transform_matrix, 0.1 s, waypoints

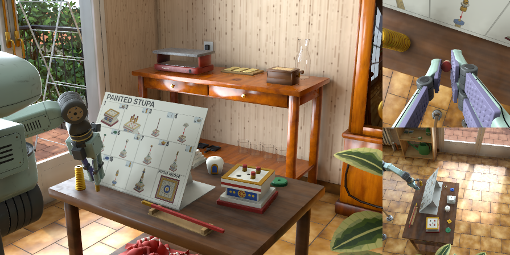R 657 227 72, 33 10 -94, 29 -96 0, 12. Base. Camera -209 -756 606, 77 56 -29, 58 -81 -2
matrix: 0.896 0.293 0.333 0.657 0.274 -0.956 0.102 0.227 0.349 0.000 -0.937 0.072; gripper: 0.012
base: 0.000 0.000 0.000

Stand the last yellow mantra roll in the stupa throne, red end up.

matrix: 0.920 0.184 0.345 0.662 0.172 -0.983 0.065 0.150 0.351 0.000 -0.936 0.125; gripper: 0.000
